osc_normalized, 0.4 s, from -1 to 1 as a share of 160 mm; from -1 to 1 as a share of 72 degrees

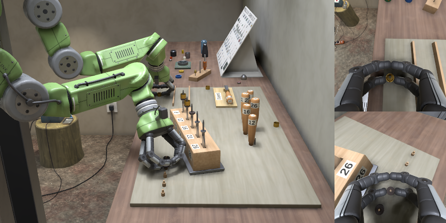R 408 -122 27, 37 -53 -77, -82 -57 0, 0, tips 18 -7 131, 18 6 132, -18 16 131, -18 -16 131. L 334 471 24, 0 53 -85, 100 0 0, 0, tips 18 8 131, 18 -5 132, -18 -16 131, -18 15 131. Base. Camera 472 -993 535, -7 92 -38, 100 6 -3

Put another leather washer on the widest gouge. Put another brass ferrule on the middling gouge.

[-0.001, -0.003, 0.022, 0.000, 0.000, 0.000, 1.00, 0.000, -0.010, -0.007, 0.000, -0.023, -0.013, 0.000, -0.026, -0.007, 0.000, 0.021, -0.014, -0.001, -0.004, 0.038, 0.000, 0.000, 0.000, 1.00, 0.000, 0.005, -0.007, 0.000, 0.030, -0.013, 0.000, 0.034, -0.011, 0.000, -0.031, -0.009, 0.000, 0.000, 0.000]
